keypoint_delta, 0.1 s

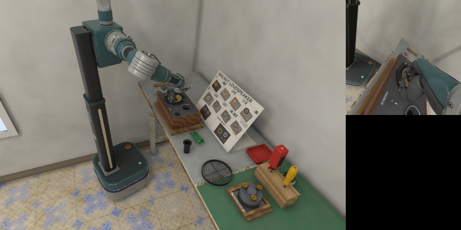R 12 774 1129, -5 100 8, -37 -9 93, 0, tips 18 35 107, 19 53 109, 6 45 64, -10 42 57, -22 41 52. Base. Camera 898, 2 62 79, 100 -3 0

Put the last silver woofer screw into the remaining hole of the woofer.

R509507505487500491484498500t501505498i501495497m500500500r500500500l501500500 B500500500
